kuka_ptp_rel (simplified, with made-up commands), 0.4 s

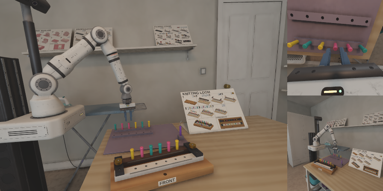R joints -31 43 118 -1 18 109, 452 230 96, 0 -1 -100, -98 -22 0, 25. Torso joints 604. Base. Camera 550 -695 406, 2 99 -15, 100 -3 -6

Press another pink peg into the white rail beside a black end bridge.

PTP_REL {A1 -0.41, A2 0.43, A3 -0.22, A4 -0.15, A5 -0.22, A6 0.55}
